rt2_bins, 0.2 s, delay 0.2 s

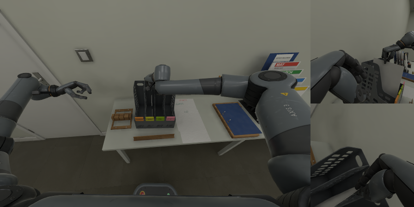R 665 33 301, 21 -8 -97, 79 60 12, 0, tips 13 40 123, 23 46 123, 6 45 63, -14 43 56. L 569 406 330, -16 -80 -57, -81 44 -39, 22, tips 16 -27 123, 25 -66 124, 6 -66 125, -13 -40 66. Base. Head 1 48. Camera 129 1 743, 67 1 -74, 1 -100 0

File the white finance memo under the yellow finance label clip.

0 128 127 127 128 128 128 255 128 128 128 128 128 128 128 128 128 128 128 128 128 128 128 128 128 128 196 128 128 128 128 128 128 128 128 128 128 128 128 128 128 128 128 128
